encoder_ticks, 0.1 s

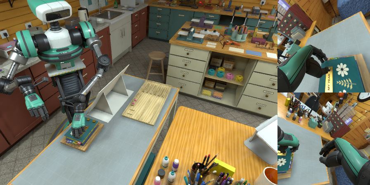R joints 28 41 -16 114 34 -72 19, 549 -233 280, 26 2 -97, 95 17 26, 4, tips 15 37 124, 23 56 126, 6 56 126, -10 40 66, -21 39 60. L joints 64 5 -83 60 38 -43 39, 584 -102 93, 9 -5 -100, -87 49 -10, 21, tips 14 -28 124, 24 -64 125, 6 -64 125, -10 -40 66, -21 -39 60. Torso joints 351. Base. Camera 1383 -160 977, -67 41 -61, 52 86 1
2369,2514,1861,3339,2438,1228,2268,4,15,37,124,23,56,126,6,56,126,-10,40,66,-21,39,60,2780,2109,1099,2730,2484,1557,2496,21,14,-28,124,24,-64,125,6,-64,125,-10,-40,66,-21,-39,60,351,0,0,2048

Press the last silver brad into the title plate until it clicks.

2375,2511,1858,3328,2440,1231,2263,4,15,37,125,23,55,125,6,55,126,-10,41,66,-21,39,60,2766,2090,1094,2686,2482,1585,2486,19,15,-31,124,24,-64,125,6,-64,125,-10,-40,66,-21,-39,60,351,0,0,2048
